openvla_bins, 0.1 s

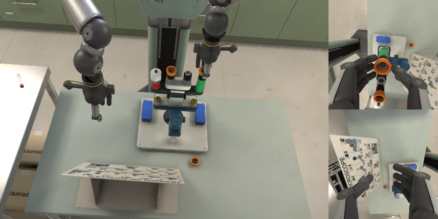R -215 -1 932, -5 55 84, 4 -83 55, 45, tips 0 -32 145, 23 31 146, 0 31 146, -23 31 147. L 152 -151 1054, -3 50 87, -4 87 -50, 37, tips 0 27 145, 23 -22 146, 0 -28 147, -23 -23 146. Base. Camera 1182, 5 -54 -84

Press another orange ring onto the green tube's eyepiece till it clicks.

128 128 128 128 128 128 92 128 128 128 128 128 128 128 128 128 128 128 128 128 128 128 128 128 128 78 128 128 128 128 128 128 128 128 128 128 128 128 128 128 128
